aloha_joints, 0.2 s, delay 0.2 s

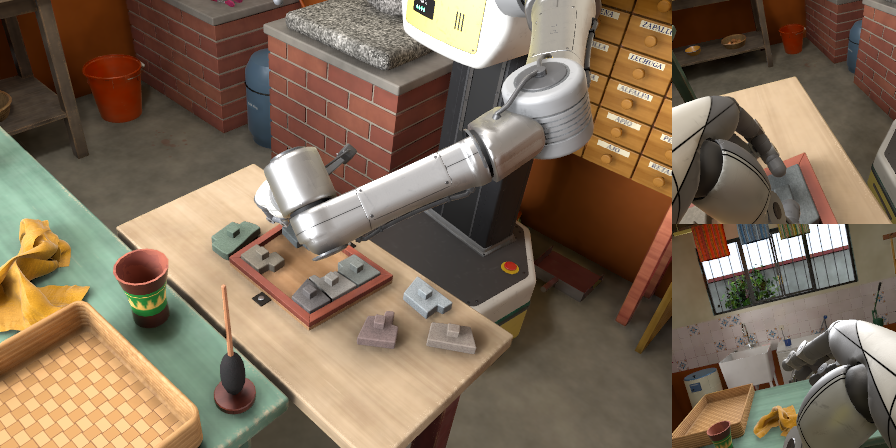R joints 40 60 -11 144 -138 68 -81, 512 -101 1009, 42 75 -51, 89 -23 38, 104, tips 9 -10 133, 25 112 135, 7 113 135, -11 113 131. L joints 69 55 -87 66 -40 72 116, 599 215 727, -44 -3 -90, -17 98 5, 12, tips 16 -31 122, 18 -71 123, 7 -47 80, -11 -44 71. Torso joints 542. Camera 1040 878 1365, -47 -62 -63, -81 58 4
[1.208, 0.965, -1.522, 1.145, -0.702, 1.254, 2.024, 0.12, 0.016, -0.031, 0.122, 0.018, -0.071, 0.123, 0.007, -0.047, 0.080, -0.011, -0.044, 0.071, 0.706, 1.049, -0.190, 2.513, -2.401, 1.185, -1.417, 1.00, 0.009, -0.010, 0.133, 0.025, 0.112, 0.135, 0.007, 0.113, 0.135, -0.011, 0.113, 0.131, 0.542]

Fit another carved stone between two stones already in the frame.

[1.240, 0.986, -1.521, 1.127, -0.746, 1.418, 1.813, 0.12, 0.016, -0.031, 0.122, 0.018, -0.070, 0.123, 0.007, -0.047, 0.080, -0.011, -0.043, 0.071, 0.706, 1.049, -0.191, 2.513, -2.401, 1.185, -1.417, 1.00, 0.009, -0.010, 0.133, 0.025, 0.112, 0.135, 0.007, 0.113, 0.135, -0.011, 0.113, 0.131, 0.542]
